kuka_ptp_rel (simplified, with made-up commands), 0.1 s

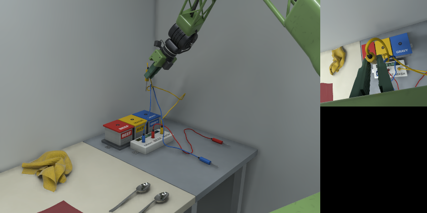R joints 7 52 86 65 29 -82, 1083 -20 295, 48 39 -79, 39 -90 -20, 15. Torso joints 865. Base. Camera -143 628 662, 81 -48 -34, -50 -87 3

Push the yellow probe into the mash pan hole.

PTP_REL {A1 -0.75, A2 1.30, A3 -1.17, A4 3.43, A5 -2.01, A6 -3.54}
GRIP(0.0)
